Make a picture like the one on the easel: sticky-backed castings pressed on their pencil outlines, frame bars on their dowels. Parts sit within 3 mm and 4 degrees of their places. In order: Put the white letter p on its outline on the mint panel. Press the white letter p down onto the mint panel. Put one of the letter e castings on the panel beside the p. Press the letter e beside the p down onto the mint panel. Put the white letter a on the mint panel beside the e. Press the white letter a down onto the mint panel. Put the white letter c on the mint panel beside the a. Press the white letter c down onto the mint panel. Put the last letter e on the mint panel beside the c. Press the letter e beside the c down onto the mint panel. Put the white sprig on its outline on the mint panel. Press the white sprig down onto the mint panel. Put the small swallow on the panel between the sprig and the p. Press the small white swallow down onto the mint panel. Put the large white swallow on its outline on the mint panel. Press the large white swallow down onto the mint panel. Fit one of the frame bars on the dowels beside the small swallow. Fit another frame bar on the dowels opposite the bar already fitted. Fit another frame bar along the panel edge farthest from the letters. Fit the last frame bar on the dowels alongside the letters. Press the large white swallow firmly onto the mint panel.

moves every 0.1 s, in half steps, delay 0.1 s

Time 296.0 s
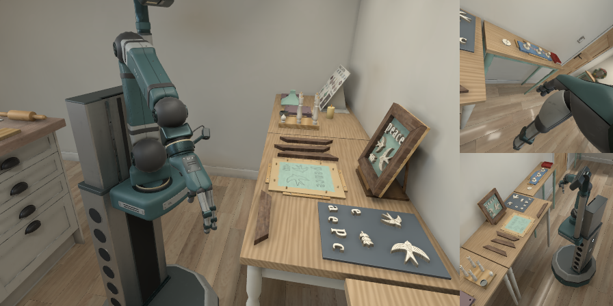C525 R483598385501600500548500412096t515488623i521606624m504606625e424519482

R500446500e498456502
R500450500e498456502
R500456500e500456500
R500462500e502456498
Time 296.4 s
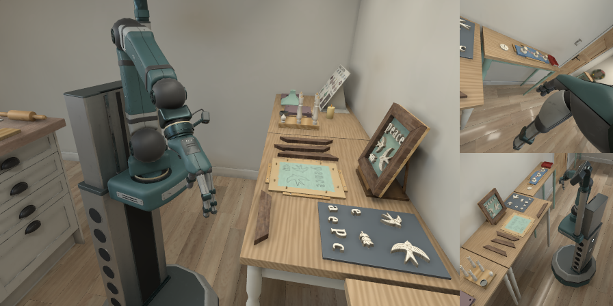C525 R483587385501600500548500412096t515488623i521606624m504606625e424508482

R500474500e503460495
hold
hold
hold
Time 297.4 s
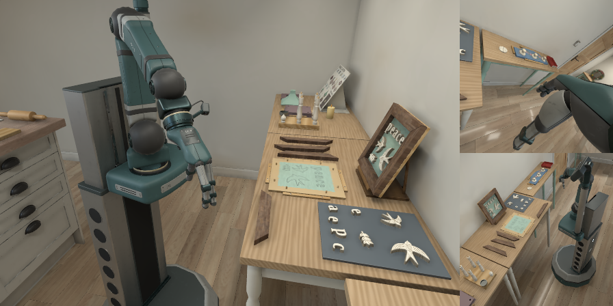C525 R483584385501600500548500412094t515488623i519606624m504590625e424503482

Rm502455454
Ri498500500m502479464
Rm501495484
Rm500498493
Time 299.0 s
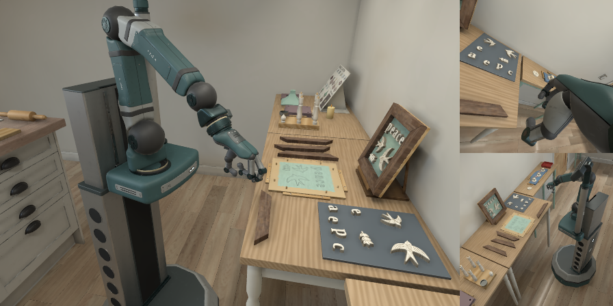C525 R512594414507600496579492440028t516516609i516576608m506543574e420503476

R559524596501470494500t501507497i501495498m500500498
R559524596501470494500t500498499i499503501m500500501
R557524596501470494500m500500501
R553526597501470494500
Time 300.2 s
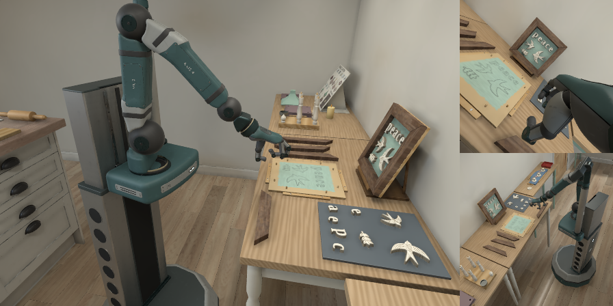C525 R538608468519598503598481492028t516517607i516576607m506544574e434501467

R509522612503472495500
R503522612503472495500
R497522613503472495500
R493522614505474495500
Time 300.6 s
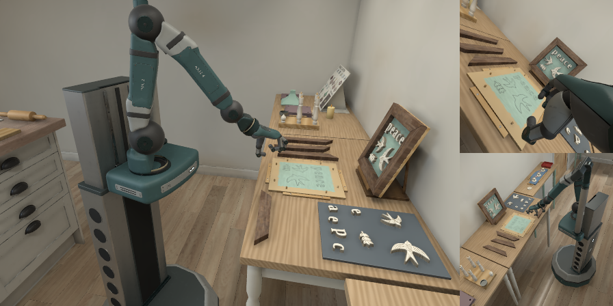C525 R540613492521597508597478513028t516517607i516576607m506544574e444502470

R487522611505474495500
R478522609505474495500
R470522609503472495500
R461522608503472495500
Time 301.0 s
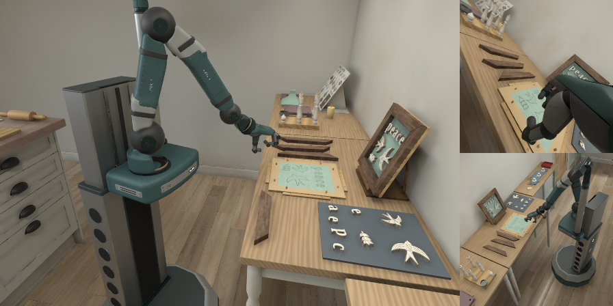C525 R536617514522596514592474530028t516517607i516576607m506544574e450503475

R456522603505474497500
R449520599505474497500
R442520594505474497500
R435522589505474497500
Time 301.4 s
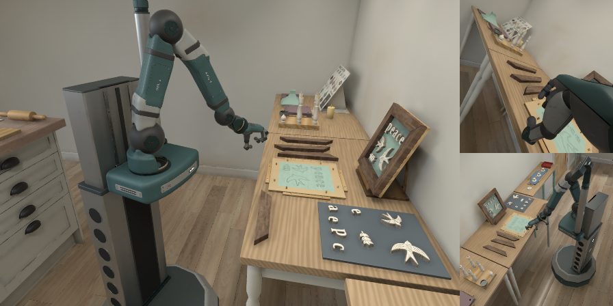C525 R527621533522595520584471545028t516517607i516576607m506544574e453505481

R428522587505474497500
R431520578506476499500
R444516563504480499500
R464510540502488500500
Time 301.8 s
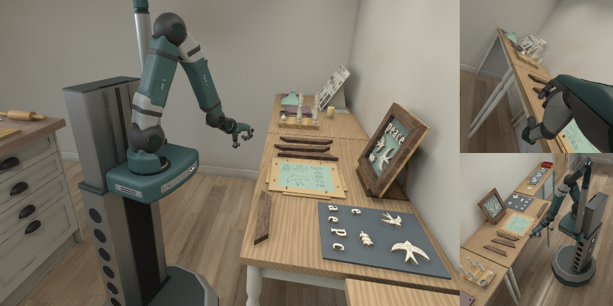C525 R514625548520594526576468557028t516517607i516576607m506544574e455507488

R482504520502494500500
hold
hold
hold
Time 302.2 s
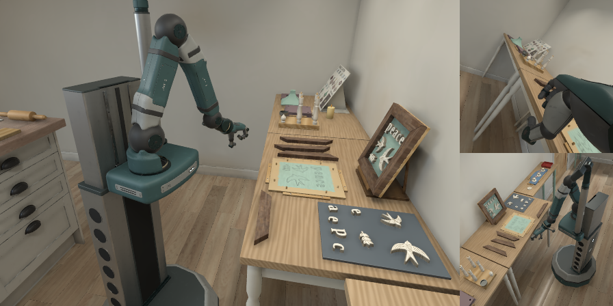C525 R512626550519594527574468559028t516517607i516576607m506544574e455507489

B500500501
B501500505
B501500511
B502500518
B503500525
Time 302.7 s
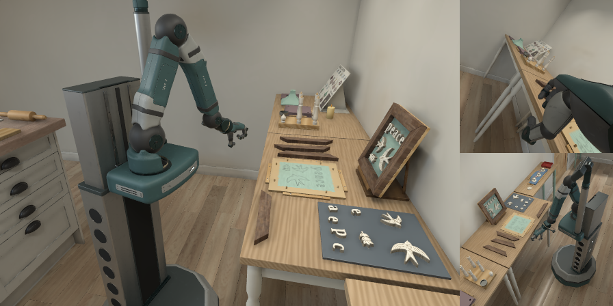C525 R511626552519594528573468560028t516517607i516576607m506544574e455507489

R498500500 B504500531
B505500537
B506500542
B506500548
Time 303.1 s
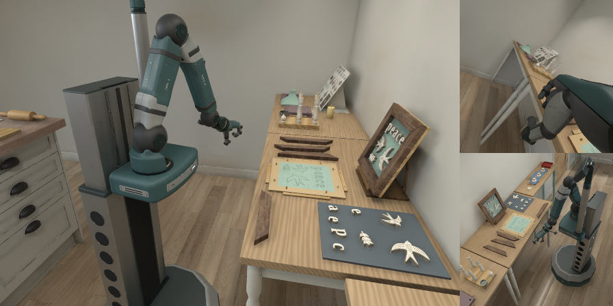C525 R505626559516594529567468567028t516517607i516576607m506544574e455507492

B507500553
B507500559
B508500564
R500500502 B509501569
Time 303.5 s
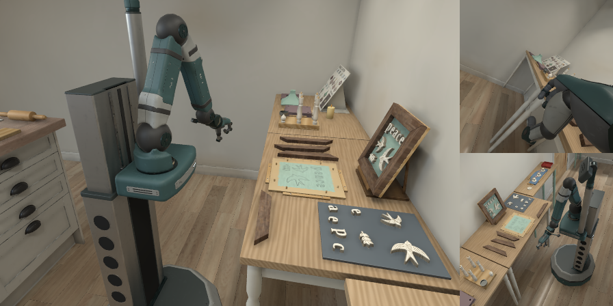C525 R491626572511594532554468578028t516517607i516576607m506544574e454507497

B510501572
B510501576
R498500500500500500500 B510501579
B510501582
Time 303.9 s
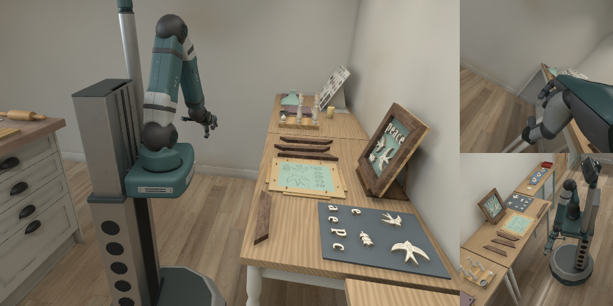C525 R475626583505594533539468586028t516517607i516576607m506544574e453507501

B511501585
B511501587
B512501589
B512501590
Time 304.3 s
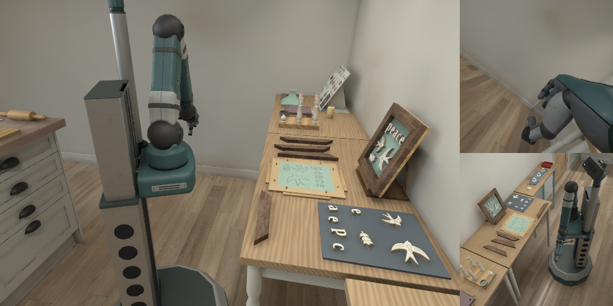C525 R452626591496594533517468593028t516517607i516576607m506544574e450507507

B512501591
B511501591
B511501591
B511501590
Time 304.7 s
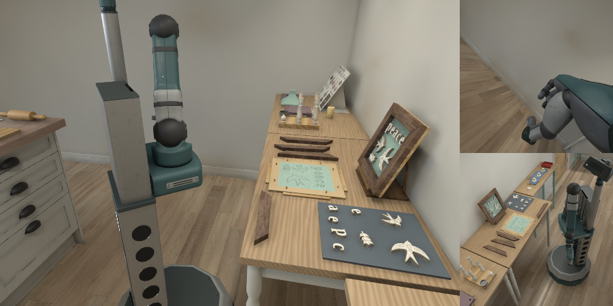C525 R425626594488594531492468594028t516517607i516576607m506544574e445507512

B512501589
B512501588
B511501586
B510501584
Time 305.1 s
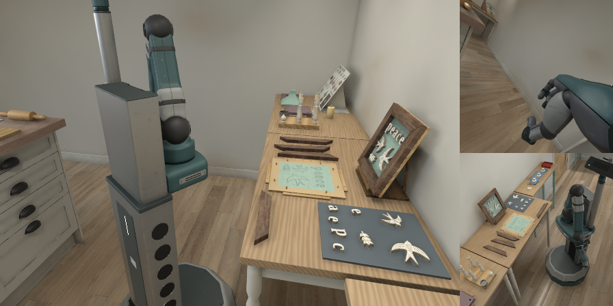C525 R399626590480594527469468589028t516517607i516576607m506544574e439507516

B510501580
B510501577
B510501573
B509501569
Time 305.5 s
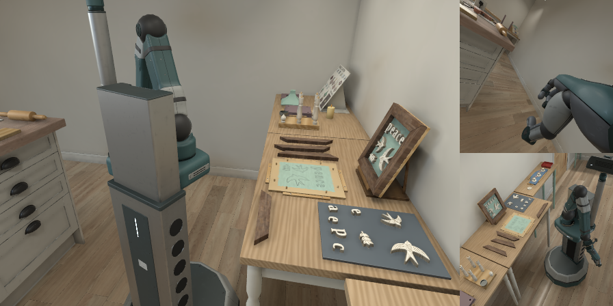C525 R377626581475594522449468580028t516517607i516576607m506544574e433507517

B508501565
B507501560
R502498500 B507501555
B507501549
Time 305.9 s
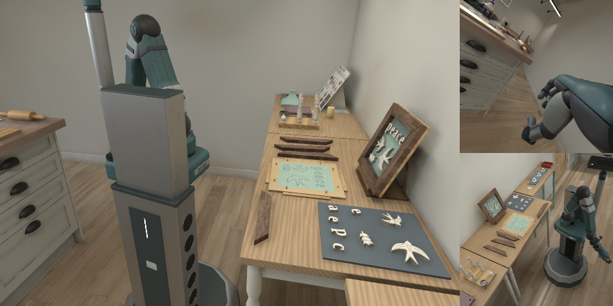C525 R362626571471594517436468569028t516517607i516576607m506544574e428507518

B506501544
R500500500 B505501538
B504501532
R500500500 B503501526
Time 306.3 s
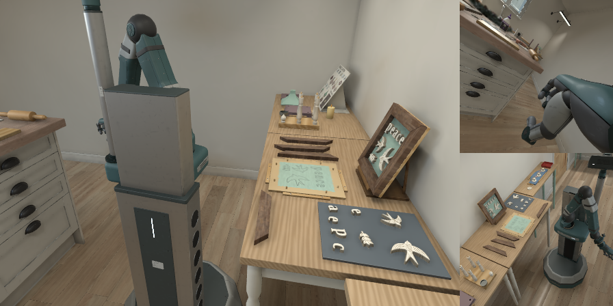C525 R353626562470594514428468561028t516517607i516576607m506544574e425507518

B502501520
B501501514
R502500502 B501501508
R502500502 B505501503
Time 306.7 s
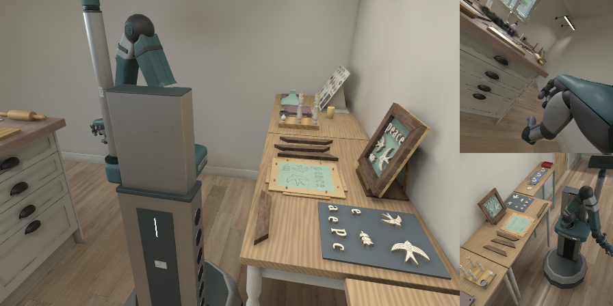C525 R349626558469594512425468557028t516517607i516576607m506544574e423507518

B517501500
B530501498
B534500494
B526500492
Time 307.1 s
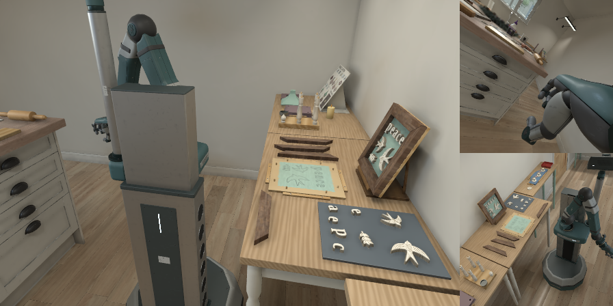C525 R350626565469594512424468556028t516517607i516576607m506544574e424507523

hold
hold
hold
hold
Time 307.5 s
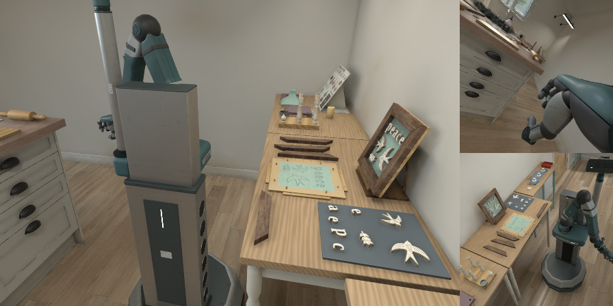C525 R352626571469594512425468558028t516517607i516576607m506544574e426507530

hold
hold
hold
hold
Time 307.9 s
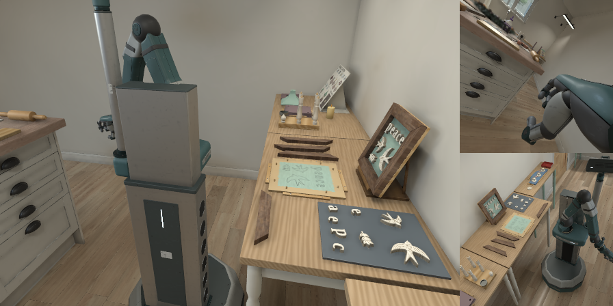C525 R352626571469594512425468557028t516517607i516576607m506544574e426507530

hold
R513500521500506500500
R526500545500514500500
R541500574500520500500
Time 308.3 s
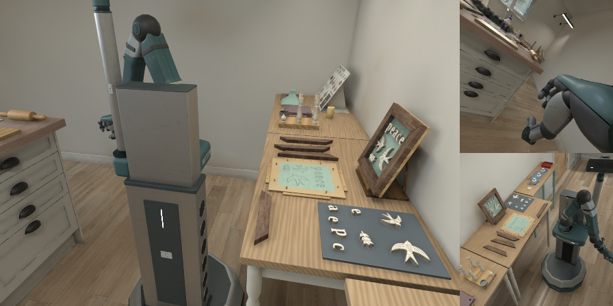C525 R353626573469594513426468559028t516517607i516576607m506544574e426507530

R552500592500526500500
R560500596500528500500
R564500593500526500500
R571498585502526500500
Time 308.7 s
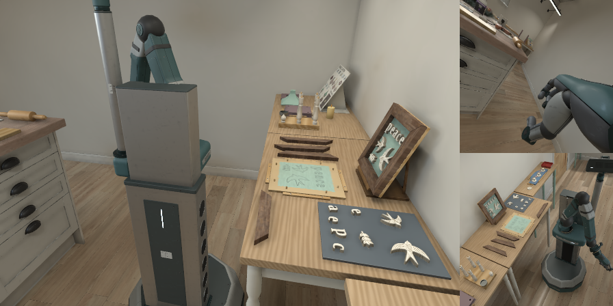C525 R365626593472594518439468573028t516517607i516576607m506544574e429508536

R579498579502526500500
R587500575500528500500
R591500574500528498500
R593500568500528498500
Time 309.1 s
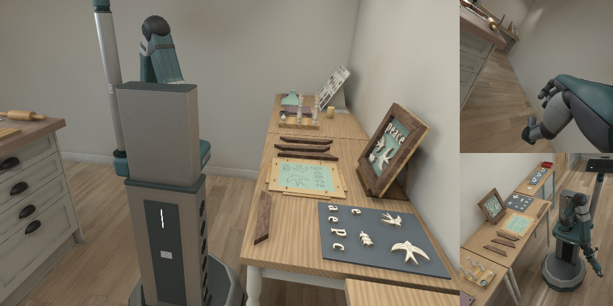C525 R379626606475594523452468582028t516517607i516576607m506544574e432508539

R596500562500526498500
R602500556502528500500
R606498554502528500500
R606500548500528500500
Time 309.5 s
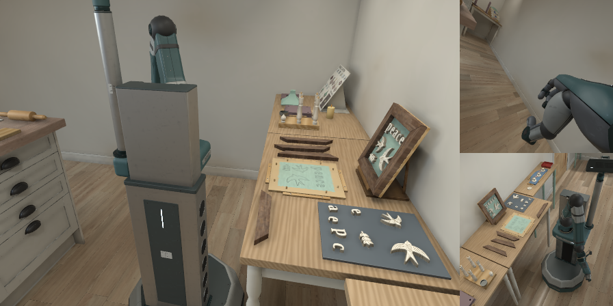C525 R398626618480594527468468589028t516517607i516576607m506544574e437508543

R604500544500526498500
R607500536500526498500
R609498532500528498500
R613498526500528500500
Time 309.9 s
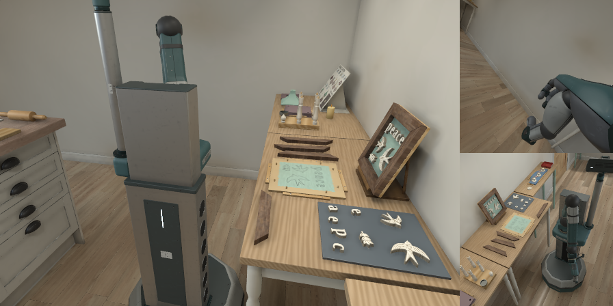C525 R418626626486594530485468594028t516517607i516576607m506544574e443508545

R615500525500528500500
R615500519500528498500
R614500512500526498500
R616500505502528498500
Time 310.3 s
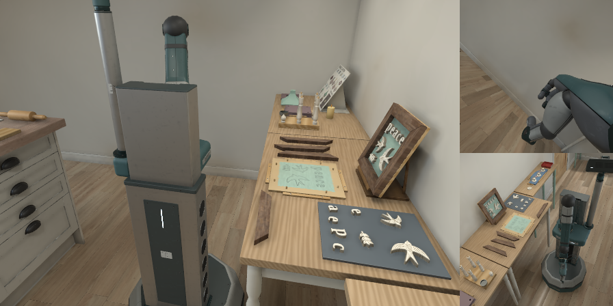C525 R440626631491594532503468595028t516517607i516576607m506544574e449508546

R618500501502528498500
R616500495500528498500
R612498490500528500500
R611498484500528500500
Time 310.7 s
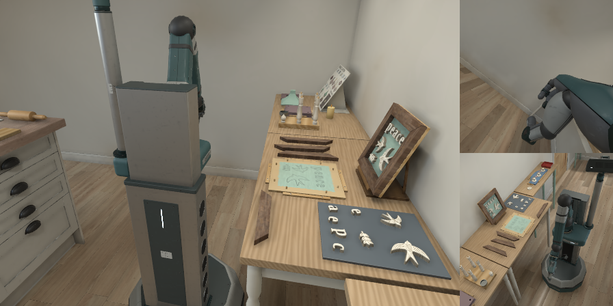C525 R462626631498594533521468592028t516517607i516576607m506544574e455508546

R611500478500526498500
R613500472500528498500
R613500468500528498500
R611500464500528500500
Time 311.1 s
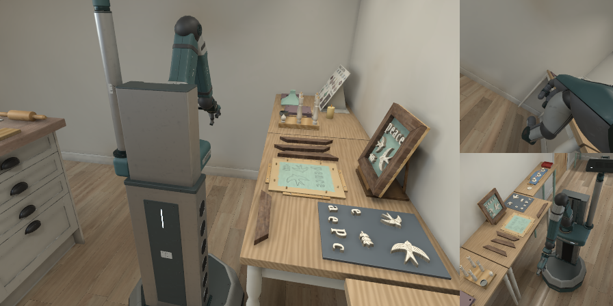C525 R484626626504594534538468587028t516517607i516576607m506544574e461508544

R608500460498528500500
R606500452498528498500
R604498446500528498500
R600500442500528498500
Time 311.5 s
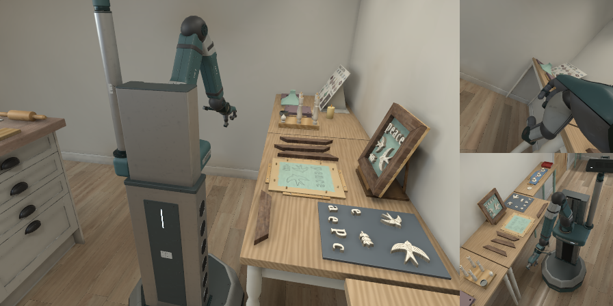C525 R505626618510594532554468578028t516517607i516576607m506544574e467508542

R596500440500528498500
R593500436498526498500
R589500431498526500500
R589500425500528500500
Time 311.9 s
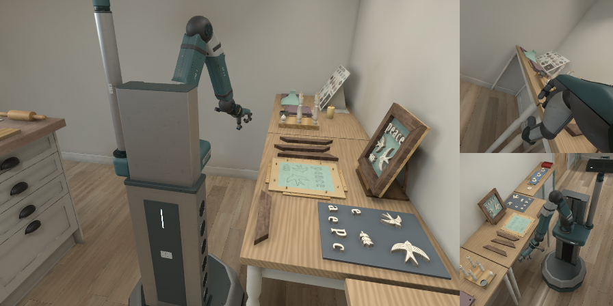C525 R523626607516594529567468567028t516517607i516576607m506544574e472508539

R587500421500528500500
R581500417500528498500
R575498415498526498500
R572500409498528500500
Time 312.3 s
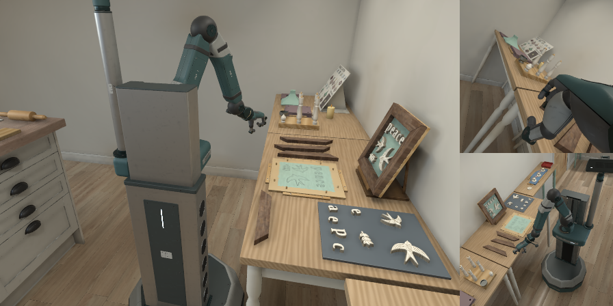C525 R541626589522594525580468551028t516517607i516576607m506544574e477508533

R570500405500528500500
R566500403500528500500
R560500402498526498500
R554498402498526498500
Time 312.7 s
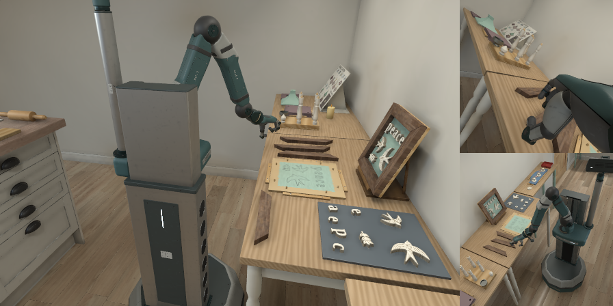C525 R554626571526594521588468535028t516517607i516576607m506544574e481508528

R548500398500526500500
R544500394500528500500
R540500390500528500500
R534500389498528500500
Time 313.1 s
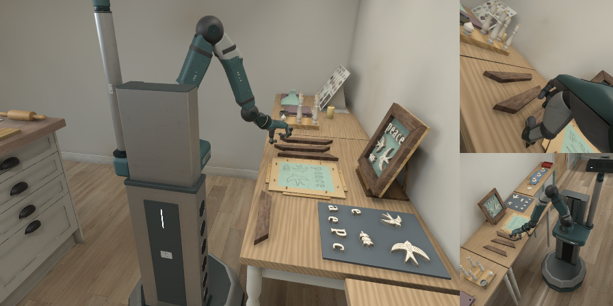C525 R563626551530594516593468518028t516517607i516576607m506544574e483508523

R528500389498528500500
R522498387498528500500
R519498383498528500500
R513500384498528500500
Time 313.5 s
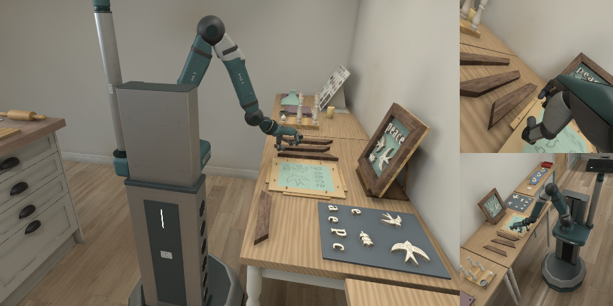C525 R568626529532594510595468500028t516517607i516576607m506544574e484508516

R506500386500528500500
R498500388500528500500
R490500388498526500500
R483500385498528500500
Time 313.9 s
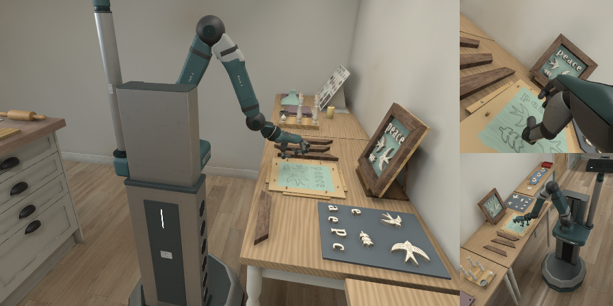C525 R569626510533594505593468484028t516517607i516576607m506544574e484508512

R478500391498526500500
R485500425498518500500
R493500466
hold
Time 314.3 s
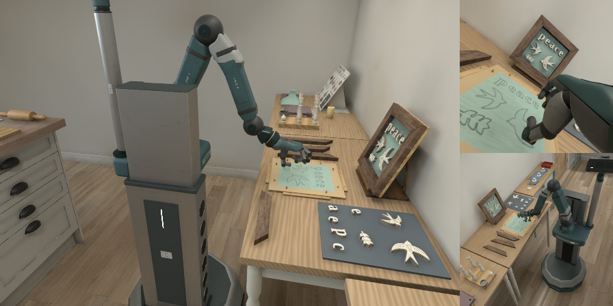C525 R566626493533594499590468471028t516517607i516576607m506544574e482507507

hold
hold
hold
R497500484500504500500
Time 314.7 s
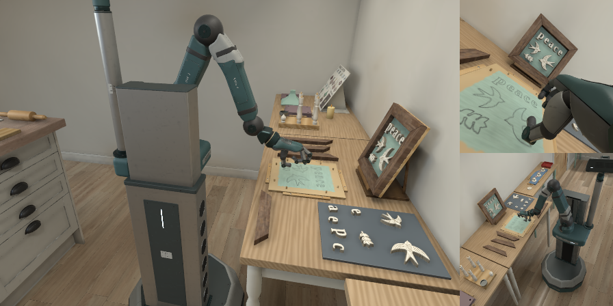C525 R566626492533594499590468471028t516517607i516576607m506544574e482507506

R493500470500508500500
R495500472500508500500
R497500486
hold
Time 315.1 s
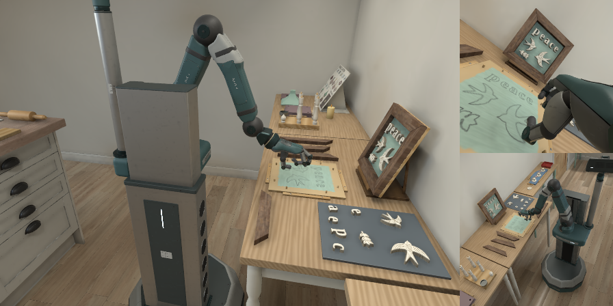C525 R565626488533594498589468467028t516517607i516576607m506544574e482507505

hold
R500498498
hold
hold
hold
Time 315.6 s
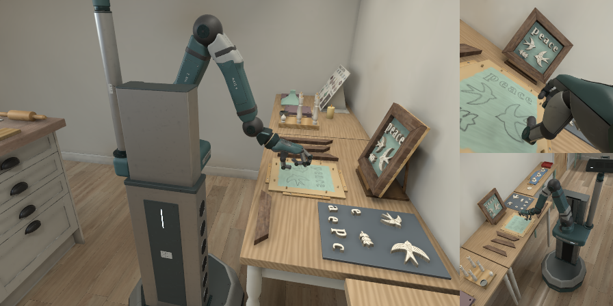C525 R565626487533594497589468467028t516517607i516576607m506544574e482507505

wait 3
R508500498506502508500
R518500497511504518500
R528496493515506531500
R532496491518508539500
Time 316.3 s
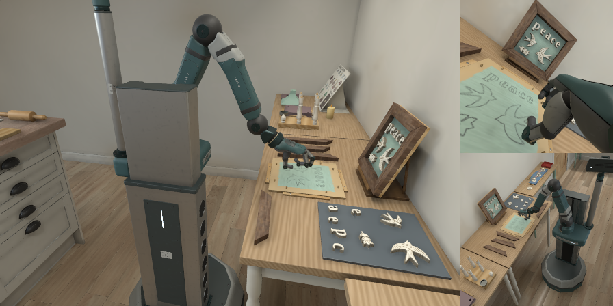C525 R567626487525597502591477464028t516517607i516576607m506544574e482507505

R536494489520510543500
R538496490520512545500
R538496490520512547500
R536498491520512547500
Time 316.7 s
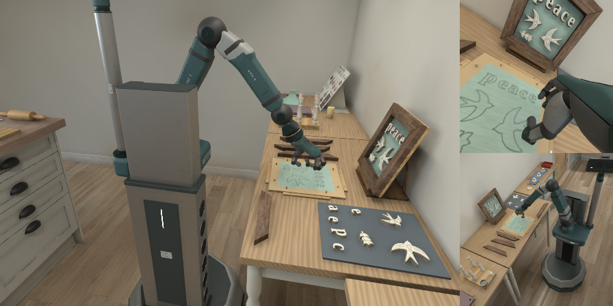C525 R574625485492598517589515456028t516517607i516576607m506544574e488510503

R534498491518512545500
R532500491516512543500
R524500493511508532500
R516500495507506522500
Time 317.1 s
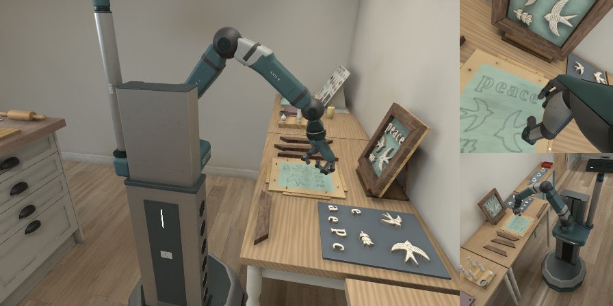C525 R580625484466590529576544453028t516517607i516576607m506544574e501518500

R508500498
R504500498502502504500
hold
hold
